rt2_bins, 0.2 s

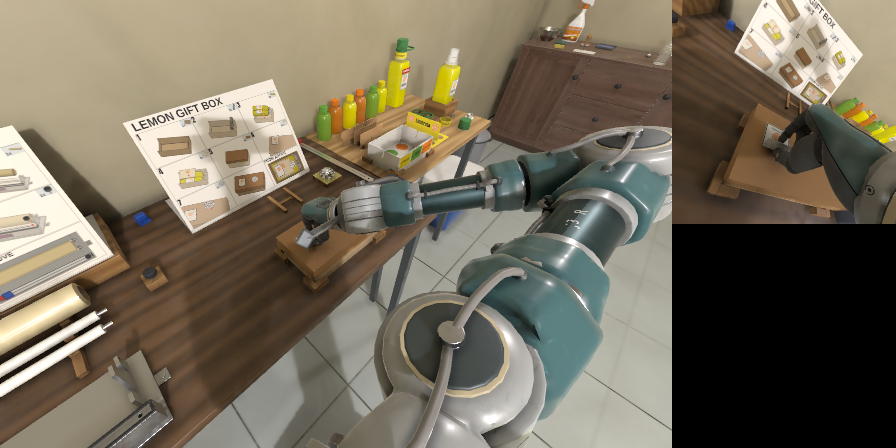R 372 -401 84, 15 -5 -99, 93 -33 16, 2, tips 16 35 123, 16 61 126, 6 44 65, -10 42 57, -22 41 52. Base. Head -56 45. Camera 95 -72 561, 39 -58 -71, -83 -55 0

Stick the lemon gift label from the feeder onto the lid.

0 130 127 127 131 146 128 209 128 124 128 128 125 129 128 126 130 128 127 130 129 127 130 128 128 128 128 128
